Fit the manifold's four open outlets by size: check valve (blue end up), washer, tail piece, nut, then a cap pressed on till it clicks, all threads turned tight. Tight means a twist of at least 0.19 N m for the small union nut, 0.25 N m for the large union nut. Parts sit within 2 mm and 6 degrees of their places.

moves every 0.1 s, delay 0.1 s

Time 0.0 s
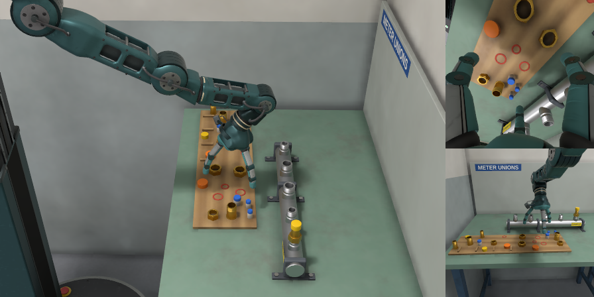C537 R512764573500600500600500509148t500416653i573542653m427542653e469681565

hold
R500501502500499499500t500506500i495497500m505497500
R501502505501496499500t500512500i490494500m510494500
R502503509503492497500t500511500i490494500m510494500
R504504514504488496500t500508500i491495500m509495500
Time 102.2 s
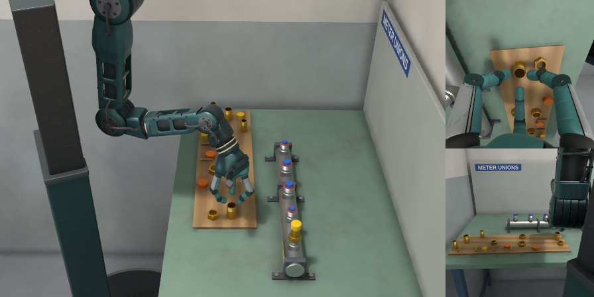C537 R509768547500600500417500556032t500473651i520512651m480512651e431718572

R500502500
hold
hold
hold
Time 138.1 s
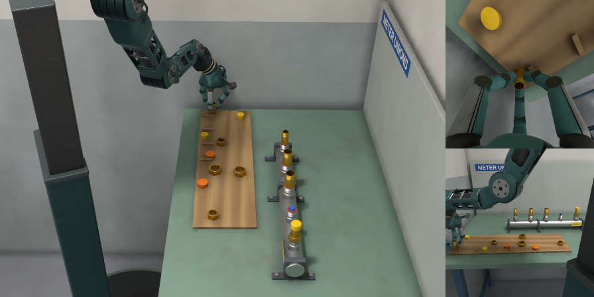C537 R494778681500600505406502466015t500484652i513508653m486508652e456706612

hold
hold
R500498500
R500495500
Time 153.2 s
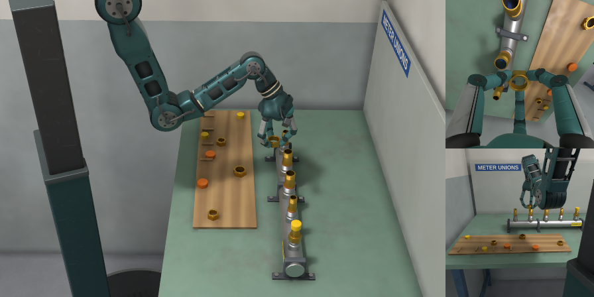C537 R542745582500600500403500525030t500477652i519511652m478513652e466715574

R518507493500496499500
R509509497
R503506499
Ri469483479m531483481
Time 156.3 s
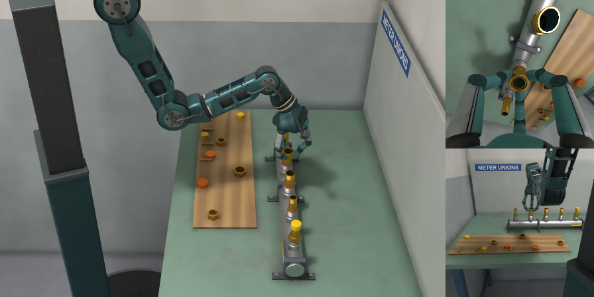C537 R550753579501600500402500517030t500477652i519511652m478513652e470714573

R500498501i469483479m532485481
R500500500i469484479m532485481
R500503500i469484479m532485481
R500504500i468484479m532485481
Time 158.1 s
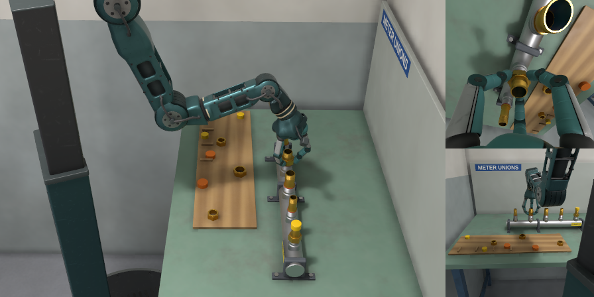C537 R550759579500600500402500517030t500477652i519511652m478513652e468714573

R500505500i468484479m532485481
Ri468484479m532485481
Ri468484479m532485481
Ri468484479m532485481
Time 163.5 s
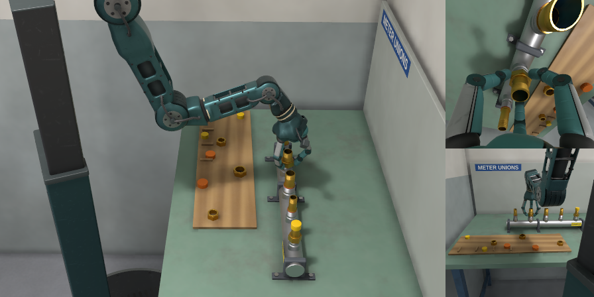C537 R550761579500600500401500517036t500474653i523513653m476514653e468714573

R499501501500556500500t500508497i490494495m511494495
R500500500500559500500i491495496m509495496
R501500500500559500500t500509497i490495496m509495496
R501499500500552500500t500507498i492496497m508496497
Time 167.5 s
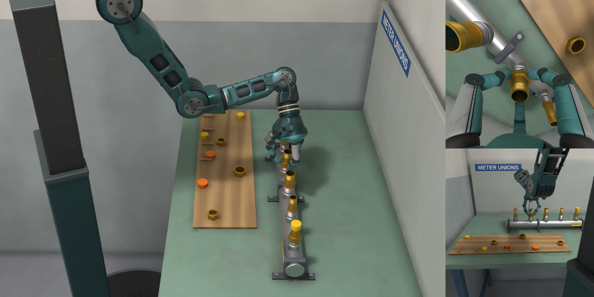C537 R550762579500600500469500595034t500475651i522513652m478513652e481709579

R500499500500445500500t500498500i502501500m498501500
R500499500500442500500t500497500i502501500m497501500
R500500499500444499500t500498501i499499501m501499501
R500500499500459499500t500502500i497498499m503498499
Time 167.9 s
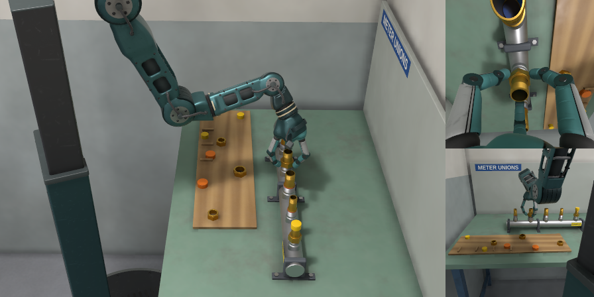C537 R550761580499600500419500559039t500472652i524514652m476514652e471713575

R501500499500480499500t500506498i492495497m508495497
R500501500500513500500t500510497i488493495m512493495
R500501500500541500500
R500500500500555500500t500506498
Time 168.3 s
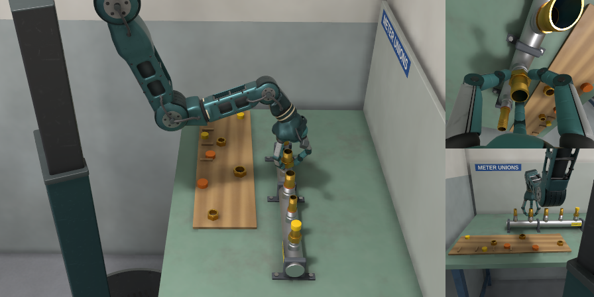C537 R550761579500600500403500524034t500474651i522512651m478513651e469714573

R500500500500559500500
R500500500500559500500
R501500500500552500500t500504498i493496497m508496497
R501500500500518500500t500501499i497499499m503498499
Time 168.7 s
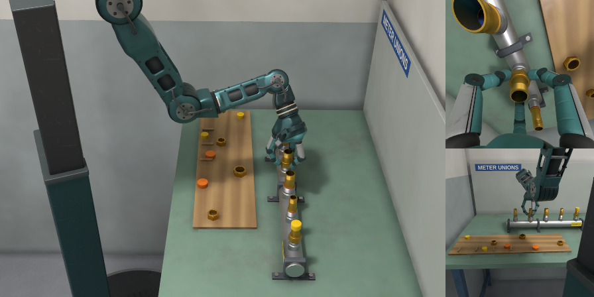C537 R550762579500600500450500587033t500475651i521512651m478513651e477710578

R500500500500480500500t500499500i501500500m499500500
R500500500500454500500t500499500m499501500
R500500500500445500500t500498500i501501500m498501500
R500499500500442500500t500497500i502501500m498501500
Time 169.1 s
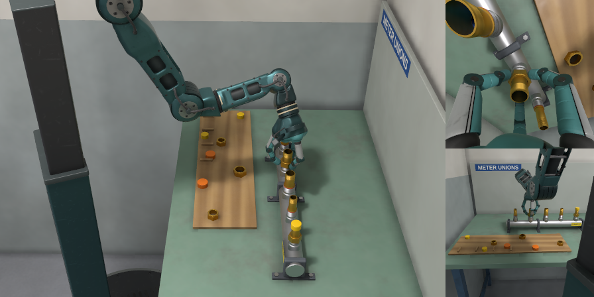C537 R550762580500600500441500581036t500474651i523513652m477513652e476711578

R500499499500445499500t500499501i499500500m501500500
R501500499500459499500t500504500i494496499m506497499
R501500500500479499500t500508498i488493496m511494496
R500500500500512500500t500508497i488493495m512493495
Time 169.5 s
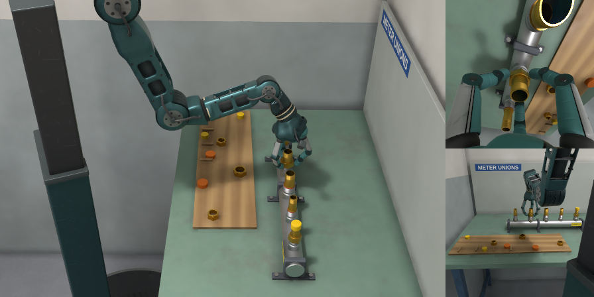C537 R550761579500600500403500525040t500471652i524514652m476514652e469714573

R500501500500541500500t500506498
R500500500500556500500t500505498i491495496m509495496
R500500500500559500500i490494496m510494496
R500500500500559500500t500506498
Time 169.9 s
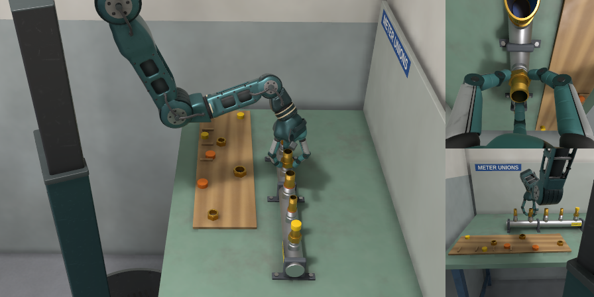C537 R550762580500600500413500550034t500474651i522513651m478513651e472713576

R501500500499552501500t500504499i492496497m507496497
R501500500499518501500t500501500i497498499m503499499
R500500500500480500500t500499500i501500500m499500500
R499500500501454500500t500499500m499501500
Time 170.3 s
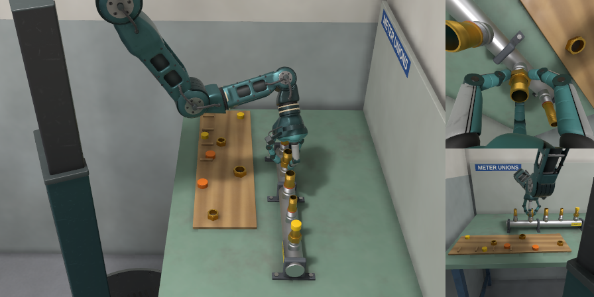C537 R550762580500600500469500595035t500474651i522513652m478513651e481708580

R499500499500445500500t500498500i501501500m498501500
R500499499500442499500t500497500i502501500m497502500
R500500499500444499500t500497501i499499501m498501501
R501500500500459499500t500502500i496498499m504498499
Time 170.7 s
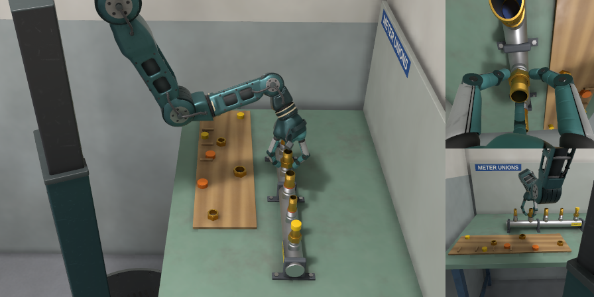C537 R550762579499600500414499551040t500471651i524514652m475514652e471713575

R501500500500476499500t500507499i491495497m509495498
R500500500500489500500t500510497i488493494m512493495
Ri489494495m510494496
Rt500504498i492495496m507496497
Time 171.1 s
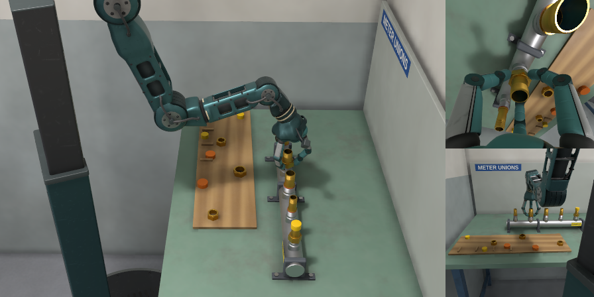C537 R550762579500600500401500512034t500474651i522513652m478513651e468714573

Rt500502499i494496498m505497498
R501500500500504500500
R500500500500523500500t500504499i493496497m507496498
R500500500500545500500i491495496m508495497
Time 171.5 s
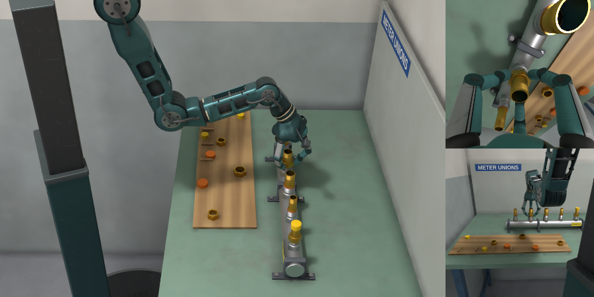C537 R550762579500600500401500512034t500474651i522513652m478513651e468714573

R500500500500556500500t500506498i490494496m510495496
R501500500500558500500
R501500500500559500500
R501499500500553500500t500504498i493496497m507496497
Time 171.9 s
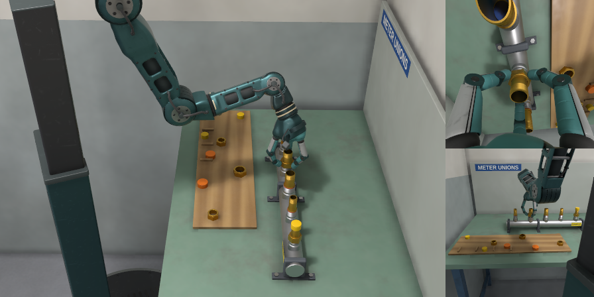C537 R550762580500600500433500574033t500474651i521512651m478512651e474712577

R501499500499518500500t500501499i497499499m502499499
R501500500500480500500t500499500i501500500m499500500
R500500500500454500500t500498500m499501500
R499500499500445500500t500498500i501500499m498501500
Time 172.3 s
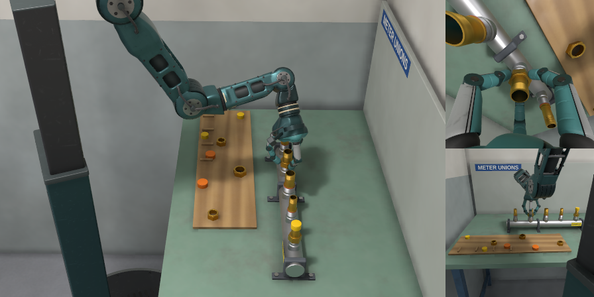C537 R550762580500600500457500590035t500474651i523513652m478512651e479710579

R499500499500442500500t500497500i501501499m497502500
R500500499500444500500t500498501i499500500m500500501
R501500500500459499500t500503500i494497499m506496499
R501500500501480499500t500508498i489494496m511494496
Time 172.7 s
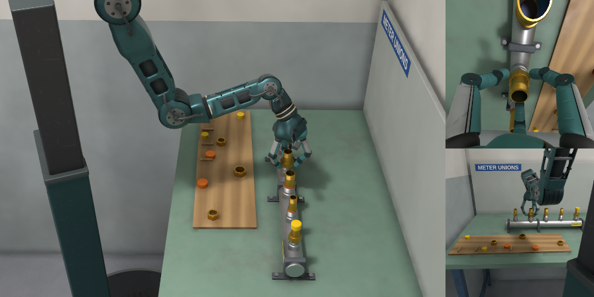C537 R550762579499600500405499532041t500470651i524514651m475514652e470714574

R499500500501512500500t500508497i488493495m512493495
R500500500500541500500
R500500500500556500500t500505498i490494496
R501500500500559500500
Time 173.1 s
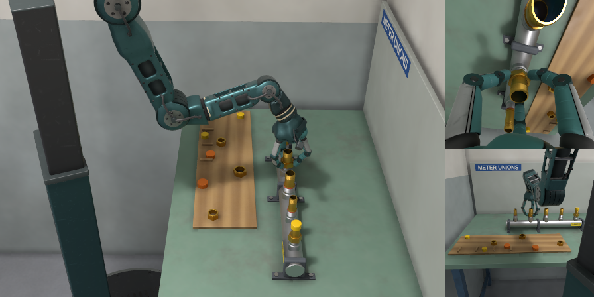C537 R550762579500600500409499540034t500474651i521512651m478513651e470714574

R501500500499559500500
R501499500499552500500t500504499i493496497m507496497
R501499500499518500500t500501500i497499499m502499499
R501499500500480501500t500499500i501500500m499500500
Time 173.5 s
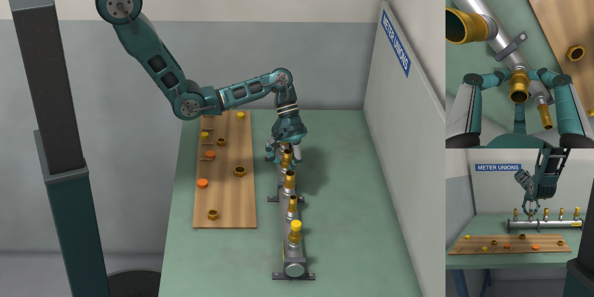C537 R550762580500600500459500591034t500474651i521512651m478513651e480709579

R500500499500455501500m499501500
R499500499500445500500t500498500i501500500m498501500
R499500499500442500500t500498500i501501500m497501500
R500500499501444499500t500497502i501501501m498501501
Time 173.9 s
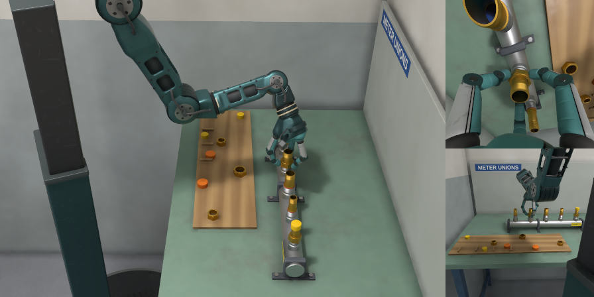C537 R550762580499600500426500567038t500472651i523514652m477513651e474712577

R501500500501459499500t500501500i496498499m504497499
R501500500500480499500t500506499i490494497m510494497
R499501500500512500500t500509497i488493495m512493495
R499501500500541500500
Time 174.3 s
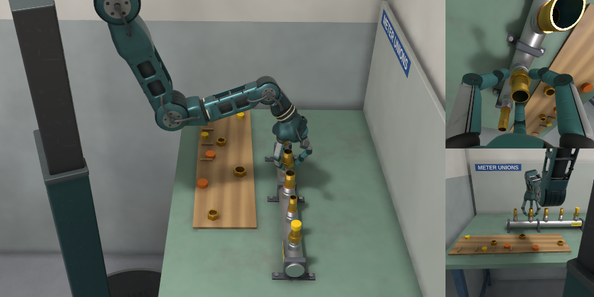C537 R550762580500600500401500516037t500473651i523513652m477513651e468714573

R500500500500556500500m510494496
R501500500500559500500i491495496
R501500500500559500500
R501499500500552500500t500504499i493496498m507496498
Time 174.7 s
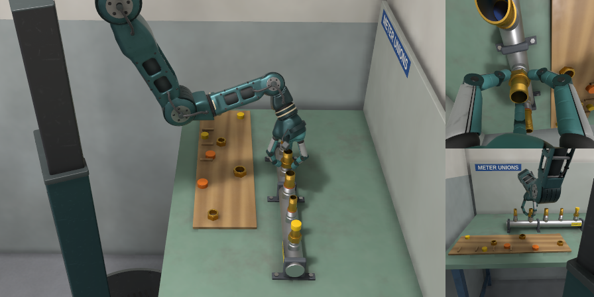C537 R550762579500600500433500574034t500474651i521512651m478513651e474712577

R501499500499518500500t500501499i498499499m502499499
R501500500500480501500t500499500i501500500m499500500
R500500500500455501500t500498500m499501500
R499500499500445500500t500498500i501500499m498501500
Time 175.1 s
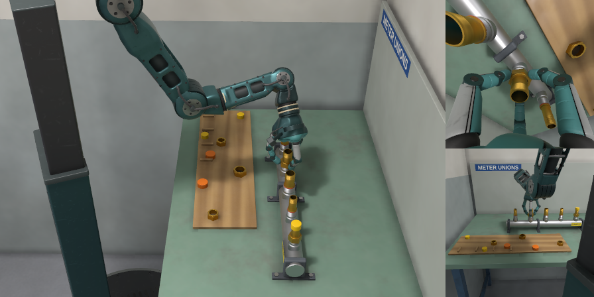C537 R550762580500600500457500590035t500474651i523513652m478513651e479710579

R499500499500442499500t500497500i501501499m497502500
R500500499500444499500t500499502i502501501m498501501
R501500500500459499500t500497501
R501500500500479500500t500502500i496498499m505497499
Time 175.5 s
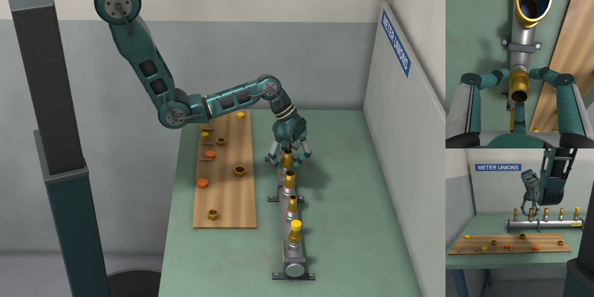C537 R550762579500600500406500533042t500470651i525514651m475515652e469714574

R500500500501512500500t500507498i490494497m510494497
R499500500501541500500t500501501i499500501m500500501
R500500501500556500500t500499501i503502501m498501501
R501500501499559500500t500501500i497499499m504498499
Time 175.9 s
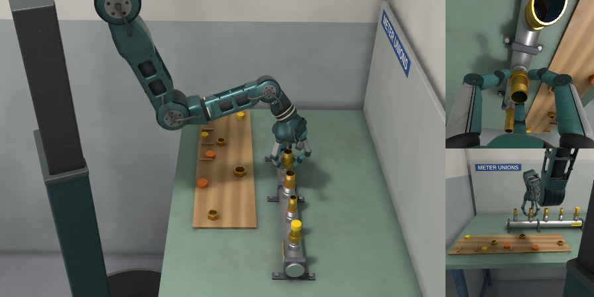C537 R550762579500600501409500540036t500473652i522513652m477513652e470714574

R501500500499559500500t500507497i491495496m509495496
R501500500500552500500t500506498
R501499499500518500500t500501499i498499499m502499499
R501499499500480500500t500498501i501501501m498501501
